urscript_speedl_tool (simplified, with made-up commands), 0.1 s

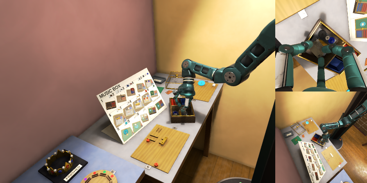R 195 645 939, -22 97 7, -2 -8 100, 36, tips 0 -32 152, 9 5 145, -31 18 153. Base. Camera 734, -5 48 87, 99 10 0

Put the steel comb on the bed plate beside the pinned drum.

speedl(in_tool([-0.055, 0.038, 0.031, 0.00, 0.16, -0.79]), a=5)
rq_move(219)
set_thumb([0.000, 0.000, 0.000])
set_index([0.000, 0.000, 0.000])
set_middle([0.000, 0.000, 0.000])
set_base([0.000, 0.000, 0.00])
